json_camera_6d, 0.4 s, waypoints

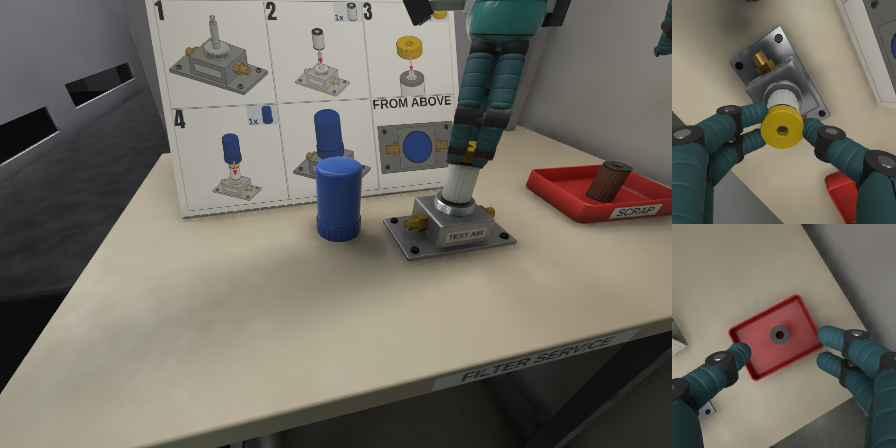R 393 -191 303, 11 53 84, 96 16 -23, 52, tips 0 -35 145, 12 34 147, -12 34 146. L 138 -82 301, 0 82 58, 37 -54 76, 25, tips 0 22 145, 12 -20 146, -12 -20 146. Base. Head 0 35. Camera 221, 0 -82 -58
{"right": {"position": [0.393, -0.191, 0.303], "rotation": [0.254, -0.832, 0.494, 0.961, 0.156, -0.230], "gripper": 0.052, "thumb": [0.000, -0.035, 0.145], "index": [0.012, 0.034, 0.147], "middle": [-0.012, 0.034, 0.146]}, "left": {"position": [0.138, -0.082, 0.301], "rotation": [-0.928, -0.214, 0.307, 0.374, -0.535, 0.757], "gripper": 0.025, "thumb": [0.000, 0.022, 0.145], "index": [0.012, -0.020, 0.146], "middle": [-0.012, -0.020, 0.146]}, "base": [0.000, 0.000, 0.000], "head": [-0.001, 0.618]}

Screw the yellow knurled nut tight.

{"right": {"position": [0.393, -0.192, 0.302], "rotation": [0.253, -0.832, 0.494, 0.961, 0.156, -0.230], "gripper": 0.052, "thumb": [0.000, -0.035, 0.145], "index": [0.012, 0.034, 0.147], "middle": [-0.012, 0.034, 0.146]}, "left": {"position": [0.137, -0.083, 0.301], "rotation": [-0.619, -0.453, 0.642, 0.785, -0.361, 0.503], "gripper": 0.026, "thumb": [0.000, 0.023, 0.145], "index": [0.012, -0.021, 0.146], "middle": [-0.012, -0.022, 0.146]}, "base": [0.000, 0.000, 0.000], "head": [-0.001, 0.617]}
